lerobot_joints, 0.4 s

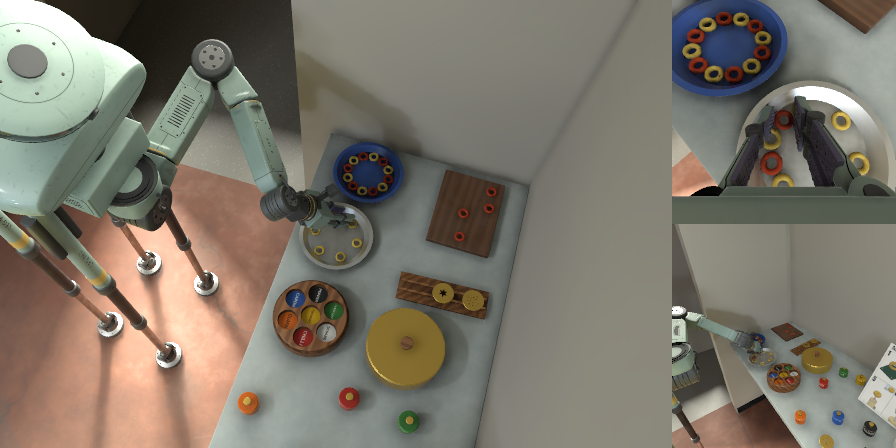R joints -92 106 99 140 128 78 -107, 618 247 32, 43 48 -76, 77 -64 3, 25. Torso joints 618. Base. Camera 883 -435 1473, -17 41 -90, 92 39 1
{"j1.pos": -92.4, "j2.pos": 105.7, "j3.pos": 99.4, "j4.pos": 139.7, "j5.pos": 128.0, "j6.pos": 78.5, "j7.pos": -107.3, "grip.pos": 21, "t1.pos": 618.1, "forward.pos": 0.0, "left.pos": 0.0, "turn_left.pos": 0.0}

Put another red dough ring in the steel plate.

{"j1.pos": -92.5, "j2.pos": 105.8, "j3.pos": 99.3, "j4.pos": 139.6, "j5.pos": 127.8, "j6.pos": 78.5, "j7.pos": -107.2, "grip.pos": 29, "t1.pos": 618.1, "forward.pos": 0.0, "left.pos": 0.0, "turn_left.pos": 0.0}
